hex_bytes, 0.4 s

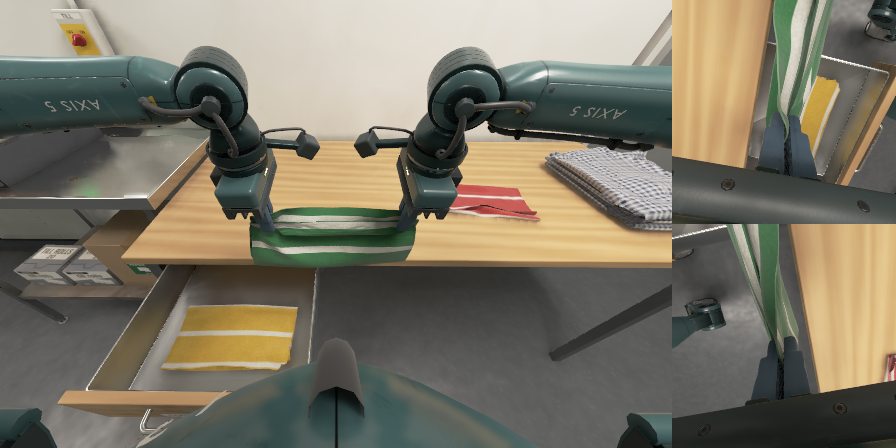R 115 267 293, -5 99 15, 1 -15 99, 3. L -115 268 289, 3 99 13, -1 13 -99, 3. Base. Head 0 43. Camera 1283, 0 68 73, 100 0 0

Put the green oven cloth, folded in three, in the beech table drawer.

800800800800800800FA5800800800800800800FFF7FDB76806800800
